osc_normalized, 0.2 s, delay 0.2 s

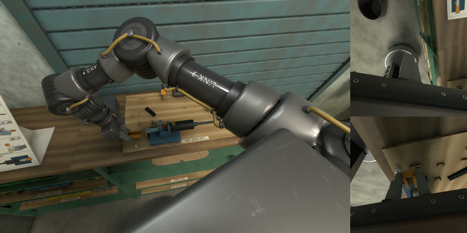R 486 -18 74, -11 -32 -94, 95 -31 0, 27. L 414 375 191, 0 0 -100, 66 -75 0, 0. Base. Head -30 52. Camera 115 -36 592, 54 -31 -79, -50 -87 0

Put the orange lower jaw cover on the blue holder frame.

[-0.002, -0.067, -0.001, 0.000, -0.002, -0.043, 0.97, 0.022, -0.021, 0.000, -0.002, 0.000, -0.013, 0.99, 0.000, 0.000, 0.025, 0.000, 0.000]
